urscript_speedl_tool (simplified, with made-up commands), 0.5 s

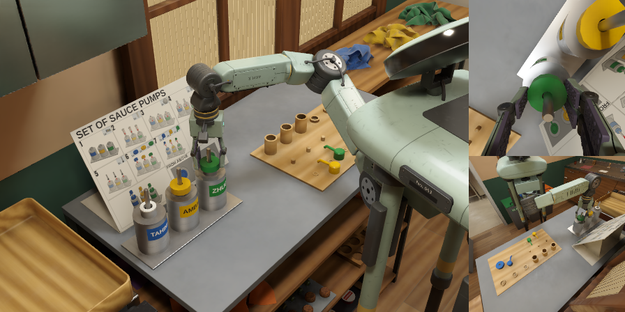R -89 888 1169, 0 100 0, -100 0 10, 53. Base. Camera 1042, -2 60 80, 100 3 0

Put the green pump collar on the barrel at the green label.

speedl(in_tool([0.001, 0.001, 0.001, 0.01, 0.00, 2.23]), a=5)
rq_move(151)
set_base([0.000, 0.000, 0.000])
